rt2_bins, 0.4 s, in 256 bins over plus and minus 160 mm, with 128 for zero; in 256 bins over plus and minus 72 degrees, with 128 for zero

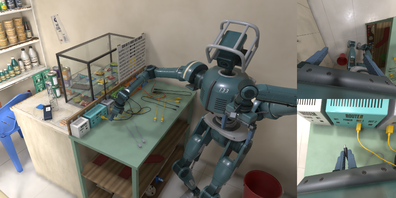R 507 -474 865, 30 -31 -90, -72 -70 0, 9. L 307 281 1174, 0 0 -100, 0 -100 0, 110. Base. Camera 1037 673 1800, -50 -69 -53, -82 58 2

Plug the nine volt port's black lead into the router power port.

0 157 89 103 128 128 99 255 128 128 128 128 128 128 0 128 128 128
